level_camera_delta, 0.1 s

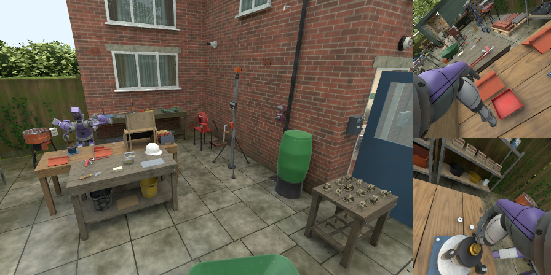R -2151 1122 2920, 0 100 1, -100 0 5, 20, tips 14 29 124, 23 64 125, 6 63 125, -10 40 66. L -1779 1000 3088, 0 100 0, -41 0 91, 72, tips 15 12 123, 15 -106 124, 6 -44 74, -10 -40 66. Base. Camera 2097, 0 34 94, 100 -1 0

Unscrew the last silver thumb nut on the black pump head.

R500499500500494500484t503515495i500493498m500495497r500500498 L500500500t500500500i500500500m500500500r500500500
